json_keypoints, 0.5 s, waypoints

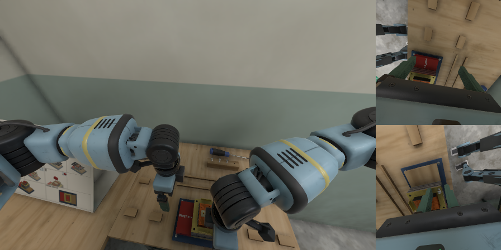R 296 -86 86, 0 0 -100, -99 16 0, 30. L 397 56 132, 0 0 -100, 99 -15 0, 106. Head 0 38. Camera 182 0 564, 79 0 -62, 0 -100 0
{"right": {"points": [295.1, -86.2, 206.2, 320.4, -89.9, 86.3, 270.6, -81.8, 86.2]}, "left": {"points": [397.0, 55.1, 251.5, 459.9, 45.9, 131.7, 335.1, 65.4, 131.3]}, "head": [0.000, 0.665]}

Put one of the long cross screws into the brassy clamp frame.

{"right": {"points": [295.9, -84.5, 206.9, 309.3, -87.7, 87.0, 282.3, -83.3, 86.9]}, "left": {"points": [397.0, 54.8, 251.5, 459.8, 45.7, 131.7, 335.1, 65.2, 131.3]}}
